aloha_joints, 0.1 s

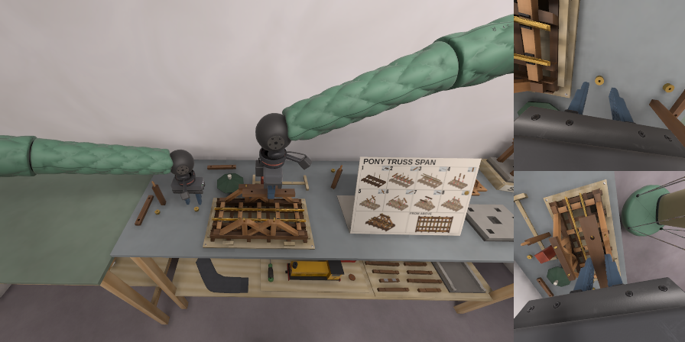R joints 112 30 -118 129 95 -66 2, 551 -28 1132, 0 -1 -100, -100 -1 0, 21. L joints 89 55 -115 116 77 -67 64, 653 273 943, 0 0 -100, -1 100 0, 38. Torso joints 835. Base. Head 1 43. Camera 147 5 1599, 73 2 -69, 3 -100 0
[1.547, 0.955, -2.009, 2.019, 1.341, -1.165, 1.124, 0.34, 1.954, 0.524, -2.062, 2.249, 1.650, -1.152, 0.043, 0.19, 0.835, 0.000, 0.000, 0.000, 0.025, 0.750]

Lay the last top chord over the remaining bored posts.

[1.548, 0.954, -2.009, 2.020, 1.341, -1.167, 1.125, 0.34, 1.894, 0.460, -2.091, 2.251, 1.563, -1.108, 0.138, 0.00, 0.834, 0.000, 0.000, 0.000, 0.023, 0.749]
